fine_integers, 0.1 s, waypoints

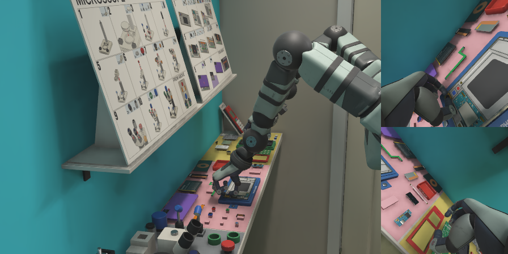R 471 -239 87, 0 1 -100, 100 1 0, 20, tips 14 16 91, 14 62 91, 5 36 62, -9 34 56. L 507 89 14, -5 1 -100, -100 -6 5, 4, tips 14 -26 91, 15 -47 92, 6 -37 53, -8 -36 47. Base. Camera 209 1266 591, 31 -91 -28, -95 -31 -5
47125,-23912,8651,-22025,-22304,-55,2003,1384,1647,9086,1365,6187,9129,518,3634,6211,-854,3369,5562,50672,8920,1379,22668,-21276,-696,370,1388,-2585,9099,1542,-4697,9177,552,-3733,5282,-832,-3571,4716,0,0,0

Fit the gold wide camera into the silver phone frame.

47135,-23888,8579,-22025,-22303,-44,2015,1309,1570,9012,1347,6190,9121,520,3650,6128,-854,3369,5573,50684,8945,1373,22765,-21246,-682,223,1388,-2484,9100,1542,-4596,9177,552,-3736,5275,-830,-3575,4708,-7,-16,0
